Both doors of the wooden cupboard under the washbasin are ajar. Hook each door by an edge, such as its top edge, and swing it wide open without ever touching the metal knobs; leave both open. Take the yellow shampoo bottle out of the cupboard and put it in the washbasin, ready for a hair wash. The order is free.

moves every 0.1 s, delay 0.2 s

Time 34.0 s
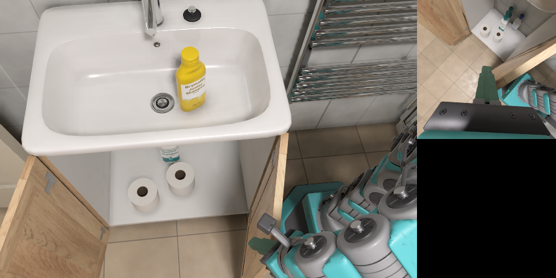C562 R525687289467589532570501571000e591624307

R518499501498486496500
R517499501498486496500
R515498500498487497500
R513498501498489497500
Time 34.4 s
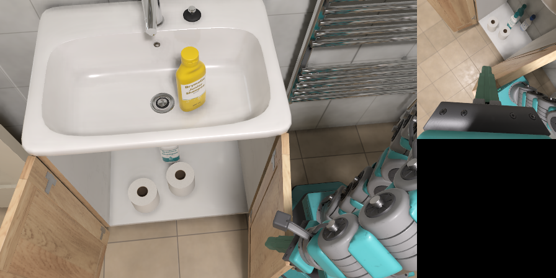C562 R534687289466592522553500585000e596623318

R511500502499491498500
R509500503499493498500
R508500503499493498500
R508500504500492499500
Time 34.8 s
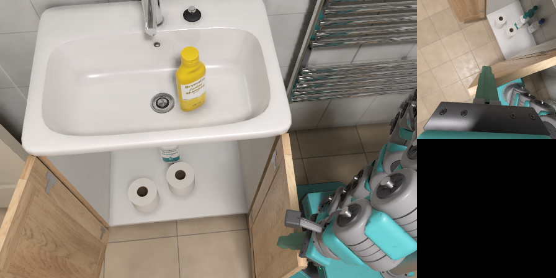C562 R539687289466593514539500592000e599623327

R508499504500493499500
R508499503500493499500
R508500503500493499500
R508500503499492498500
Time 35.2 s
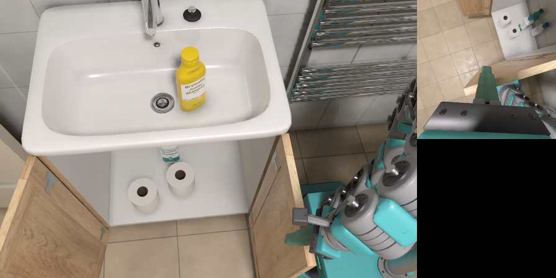C562 R543687290466594510528500596000e600624333

R508499503499492498500
R508499503500493499500
R508499503500494499500
R506499502500495499500
